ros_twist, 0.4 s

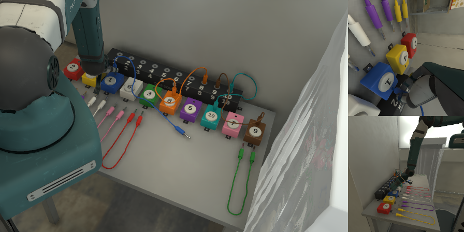R 468 458 792, 77 4 -63, -19 97 -17, 2, tips 18 35 124, 19 58 126, 7 45 63. Base. Camera -12 -411 1653, 46 48 -75, 79 -60 9

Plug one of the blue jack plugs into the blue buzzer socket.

twist: {linear: {x: 0.001, y: 0.000, z: 0.011}, angular: {x: 0.06, y: 0.04, z: -0.06}}
gripper: {position: 0.003}
thumb: {thumb_x: -0.007, thumb_y: -0.059, thumb_z: 0.020}
index: {index_x: -0.009, index_y: 0.057, index_z: 0.023}
middle: {middle_x: 0.000, middle_y: 0.000, middle_z: 0.000}
cmd_vel: {linear: {x: 0.000, y: 0.000}, angular: {z: 0.000}}
